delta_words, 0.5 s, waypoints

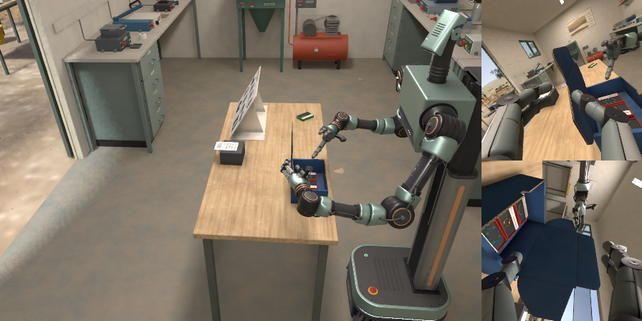R 319 987 1560, -58 6 -81, 19 -96 -20, 124, tips 0 -71 146, 12 70 147, -12 71 147. L 174 930 1317, -13 0 99, 86 50 11, 29, tips 0 24 145, 12 -23 147, -12 -22 146. Base. Camera 1955, -2 56 83, 100 4 0

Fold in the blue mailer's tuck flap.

R right 2 down 23 tipaway 0 open 2t500495500i500503500m500503500 L right 6 away 69 tipnear 1 ccw 1 tipleft 3 open 1t500500500i500500500m500500500 B500499499
